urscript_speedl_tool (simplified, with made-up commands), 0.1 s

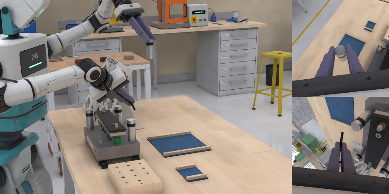R -70 426 1501, 44 59 68, -82 57 4, 5. L 8 237 1734, 55 74 -38, -56 0 -83, 29. Base. Camera 636, -1 27 96, 100 3 0

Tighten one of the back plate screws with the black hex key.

right: speedl(in_tool([-0.089, 0.018, 0.023, -0.03, -0.13, -0.72]), a=5)
right: rq_move(254)
left: speedl(in_tool([0.000, 0.000, 0.000, 0.00, 0.00, 0.00]), a=5)
left: rq_move(255)
set_base([0.000, 0.000, 0.00])
